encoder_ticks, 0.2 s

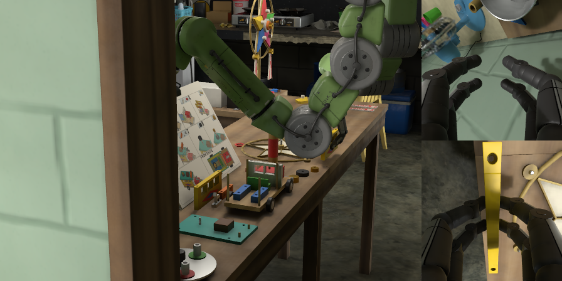R joints 56 1 31 61 37 -113 -19, 322 -554 54, 1 0 -100, 100 -1 1, 7, tips 19 -10 146, 18 12 146, -18 12 147, -18 -11 146. L joints 16 2 17 117 144 110 99, 575 337 321, 68 20 -71, -68 54 -49, 27, tips 18 21 146, 18 -22 147, -18 -22 147, -18 21 147. Torso joints 834. Base. Camera -210 1567 677, 40 -88 -27, -91 -41 -1
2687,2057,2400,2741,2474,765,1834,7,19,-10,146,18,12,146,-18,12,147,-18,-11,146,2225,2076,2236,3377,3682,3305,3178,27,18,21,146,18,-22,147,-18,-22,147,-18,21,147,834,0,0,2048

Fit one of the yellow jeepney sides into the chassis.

2687,2038,2444,2757,2508,702,1869,0,19,12,133,18,-22,126,-18,-23,125,-18,23,125,2225,2076,2236,3377,3682,3305,3178,26,18,21,146,18,-21,147,-18,-21,147,-18,22,147,834,0,0,2048
